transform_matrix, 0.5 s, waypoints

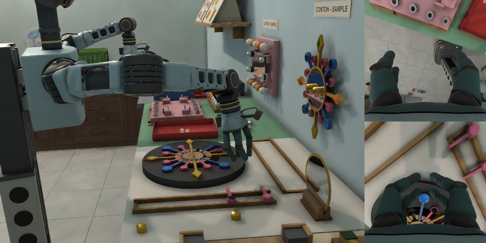R 537 -361 78, 16 -17 -97, -76 -65 0, 16, tips 18 -16 131, 19 16 131, -19 16 131, -19 -17 131. L 382 394 227, 0 0 -100, 0 -100 0, 112, tips 19 66 131, 19 -66 131, -19 -66 131, -19 66 131. Base. Camera 53 -1240 488, 31 90 -29, 94 -34 -4
right matrix: 0.633 -0.758 0.156 0.537 -0.738 -0.652 -0.175 -0.361 0.234 -0.004 -0.972 0.078; gripper: 0.016; thumb: 0.018 -0.016 0.131; index: 0.019 0.016 0.131; middle: -0.019 0.016 0.131; ring: -0.019 -0.017 0.131
left matrix: 1.000 -0.001 -0.001 0.382 -0.001 -1.000 -0.001 0.394 -0.001 0.001 -1.000 0.227; gripper: 0.112; thumb: 0.019 0.066 0.131; index: 0.019 -0.066 0.131; middle: -0.019 -0.066 0.131; ring: -0.019 0.066 0.131
base: 0.000 0.000 0.000

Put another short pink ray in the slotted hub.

right matrix: -0.156 -0.987 -0.038 0.529 -0.957 0.161 -0.242 -0.499 0.245 -0.002 -0.970 0.063; gripper: 0.017; index: 0.019 0.017 0.131
left matrix: 1.000 -0.001 -0.001 0.383 -0.001 -1.000 0.000 0.395 -0.001 0.000 -1.000 0.227
base: 0.000 0.001 0.001
